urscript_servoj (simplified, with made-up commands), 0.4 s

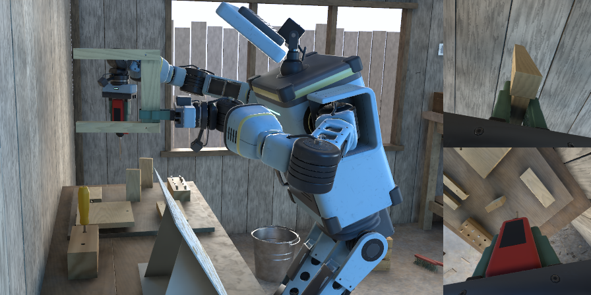R joints 121 45 -81 69 -90 106 145, 587 -366 1102, 1 0 -100, 87 -50 1, 42. L joints 99 62 -68 137 6 -69 -102, 550 230 1208, 100 -10 2, 10 100 0, 15. Torso joints 442. Base. Camera 654 1539 1405, -22 -95 -21, -98 22 2
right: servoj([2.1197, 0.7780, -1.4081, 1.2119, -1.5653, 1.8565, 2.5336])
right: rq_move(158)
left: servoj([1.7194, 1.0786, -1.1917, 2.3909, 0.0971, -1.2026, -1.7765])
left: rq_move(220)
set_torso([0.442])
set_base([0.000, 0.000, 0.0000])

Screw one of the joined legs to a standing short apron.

right: servoj([2.1210, 0.7760, -1.4079, 1.2111, -1.5651, 1.8584, 2.5348])
right: rq_move(185)
left: servoj([1.7171, 1.0811, -1.1915, 2.3909, 0.0930, -1.1995, -1.7740])
left: rq_move(254)
set_base([0.009, -0.064, 0.0011])
